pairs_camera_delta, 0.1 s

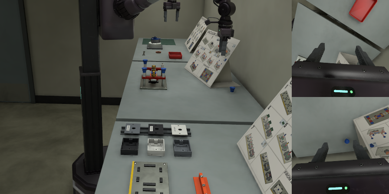R 387 -231 1504, -2 93 36, 7 -36 93, 64. L 179 -546 2090, -1 94 35, 92 -13 38, 80. Base. Camera 1390, 2 -93 -36

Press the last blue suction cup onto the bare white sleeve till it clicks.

R: position x=+7 y=+12 z=+6 rotation rx=-0.1 ry=+3.7 rz=+1.5 grip=-3 | L: position x=+0 y=+0 z=+0 | base forward=+0 left=+0 turn_left=+0.0
